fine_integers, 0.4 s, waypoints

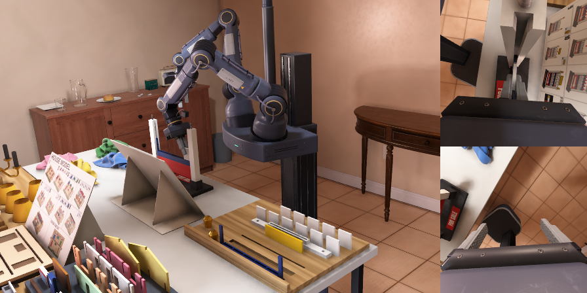R 269 -412 297, 0 0 -100, -52 -85 0, 110. L 402 30 174, -17 41 -90, 93 36 -1, 5. Base. Camera 865 1778 737, -32 -90 -29, -93 35 -7
26930,-41232,29693,-30223,8568,-6,11000,40164,3049,17358,-15533,-22549,-3521,503,0,0,0

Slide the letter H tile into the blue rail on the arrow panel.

26934,-41224,29695,-30233,8570,-30,11000,40165,3013,16871,-15539,-22559,-3519,0,15,6,3
